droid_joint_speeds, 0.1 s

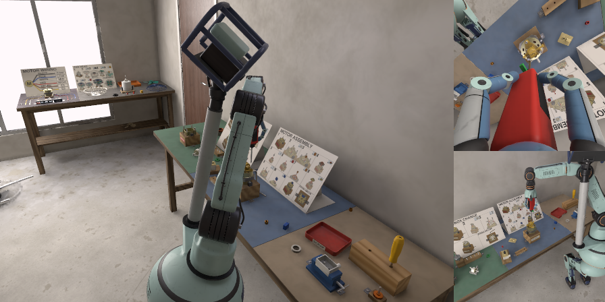R joints -74 21 73 -11 83 28, 170 496 320, 1 0 -100, 68 74 1, 40, tips 0 -29 146, 21 13 145, -27 15 146. Torso joints 166. Base. Camera -126 -756 865, 13 89 -43, 99 -14 1

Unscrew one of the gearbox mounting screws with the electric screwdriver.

[0.04, -0.03, 0.09, 0.06, -0.06, -0.03, 0.82, -0.010, 0.006, -0.016, 0.011, 0.009, 0.009, -0.002, -0.002, -0.010, 0.000, 0.000, 0.000, 0.00]
